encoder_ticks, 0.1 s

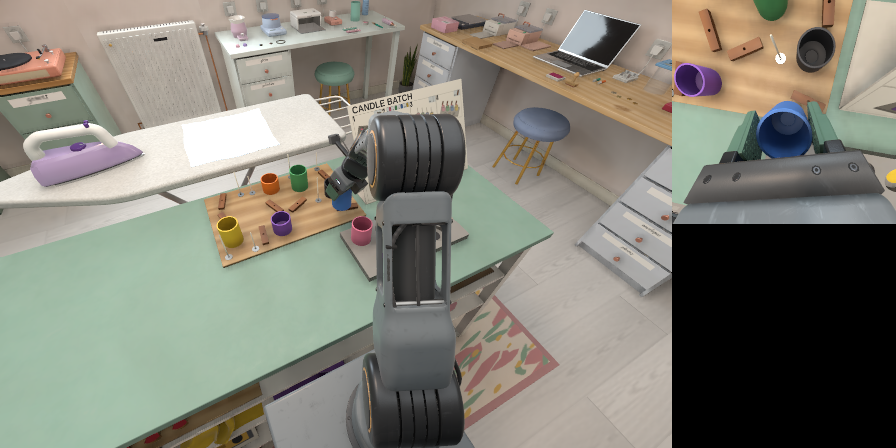R joints 23 31 98 33 34 114, 581 -161 124, 44 14 -89, 31 -95 0, 55. Torso joints 461. Base. Head -26 48. Camera 11 132 687, 60 -29 -74, -44 -90 0
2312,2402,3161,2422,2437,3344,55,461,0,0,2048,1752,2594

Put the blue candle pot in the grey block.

2381,2394,3178,2445,2453,3277,46,461,0,0,2048,1751,2594
